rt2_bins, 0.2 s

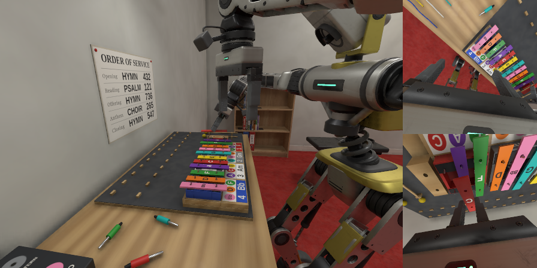R 414 -283 130, 50 -9 -86, 19 98 0, 23. L 436 138 284, 0 0 -100, 26 -97 0, 110. Base. Camera 551 530 351, -9 -95 -29, -99 10 -3

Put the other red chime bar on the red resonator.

0 128 128 128 128 128 128 255 128 128 128 128 128 128 0 128 128 116
